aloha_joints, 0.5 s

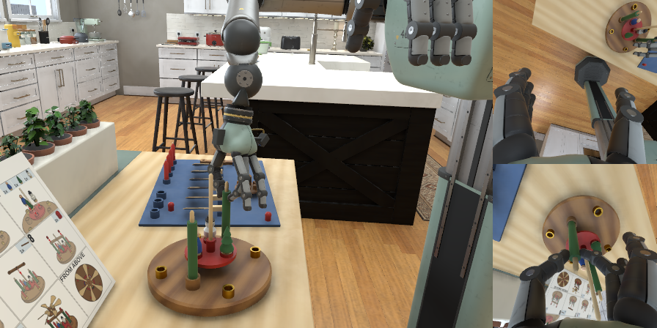R joints 93 26 -112 107 -58 -11 46, 508 -56 158, 16 16 -97, -53 84 5, 12, tips 0 -16 144, 23 79 144, 0 14 146, -23 78 145. L joints 161 47 -139 121 -78 42 -122, 418 301 479, 0 0 -100, 0 -100 0, 126, tips 0 76 145, 23 -74 147, 0 -74 147, -23 -74 147. Torso joints 825. Base. Camera 683 680 493, -26 -90 -34, -96 27 3
[2.817, 0.816, -2.419, 2.114, -1.368, 0.731, -2.121, 1.00, 0.000, 0.076, 0.145, 0.023, -0.074, 0.147, 0.000, -0.074, 0.147, -0.023, -0.074, 0.147, 1.621, 0.455, -1.958, 1.861, -1.016, -0.191, 0.805, 0.09, 0.000, -0.016, 0.144, 0.023, 0.079, 0.144, 0.000, 0.014, 0.146, -0.023, 0.078, 0.145, 0.825, 0.000, 0.000, 0.000]

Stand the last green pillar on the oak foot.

[2.817, 0.816, -2.419, 2.114, -1.368, 0.731, -2.121, 1.00, 0.000, 0.076, 0.145, 0.023, -0.074, 0.147, 0.000, -0.074, 0.147, -0.023, -0.074, 0.147, 1.621, 0.454, -1.959, 1.862, -1.016, -0.192, 0.806, 0.15, 0.000, -0.020, 0.144, 0.023, 0.078, 0.145, 0.000, 0.016, 0.145, -0.023, 0.078, 0.145, 0.825, 0.000, 0.000, 0.000]
